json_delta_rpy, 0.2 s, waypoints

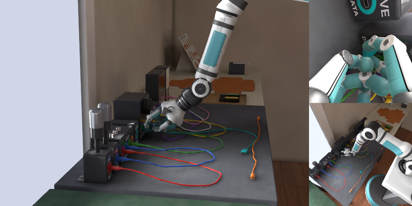R 744 36 33, 73 0 -68, 21 -95 23, 20, tips 0 14 126, 20 -8 144, 10 20 144, 16 -10 105, 22 8 81. Base. Camera 407 1730 519, 18 -96 -21, -98 -19 0

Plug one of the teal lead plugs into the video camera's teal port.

{"arm": {"position": {"x": 4.3, "y": -0.2, "z": 1.1}, "rotation": {"roll": 0.0, "pitch": -0.2, "yaw": 0.0}, "grip": 0.18, "thumb": {"thumb_x": 0.0, "thumb_y": 14.4, "thumb_z": -23.2}, "index": {"index_x": -4.3, "index_y": 16.7, "index_z": -5.2}, "middle": {"middle_x": 7.1, "middle_y": -16.1, "middle_z": -4.4}, "ring": {"ring_x": -3.2, "ring_y": -7.0, "ring_z": -11.0}, "little": {"little_x": -1.3, "little_y": -1.4, "little_z": 11.8}}, "base": {"forward": 0.1, "left": 0.0, "turn_left": 0.0}}
